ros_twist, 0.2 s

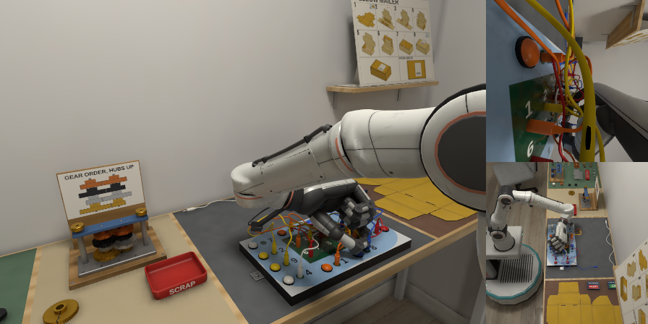R 445 -184 42, -74 -38 -56, 38 -92 13, 0, tips 23 54 154, 32 77 158, 9 64 89, -14 61 80, -31 59 73. Base. Camera 90 313 419, 84 -44 -31, -48 -88 -3

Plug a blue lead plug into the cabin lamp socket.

twist: {linear: {x: 0.001, y: -0.002, z: 0.000}, angular: {x: 0.00, y: 0.00, z: 0.00}}
gripper: {position: 0.000}
thumb: {thumb_x: 0.000, thumb_y: 0.000, thumb_z: 0.000}
index: {index_x: 0.000, index_y: 0.000, index_z: 0.000}
middle: {middle_x: 0.000, middle_y: 0.000, middle_z: 0.000}
ring: {ring_x: 0.000, ring_y: 0.000, ring_z: 0.000}
little: {little_x: 0.000, little_y: 0.000, little_z: 0.000}
cmd_vel: {linear: {x: 0.000, y: 0.000}, angular: {z: 0.00}}
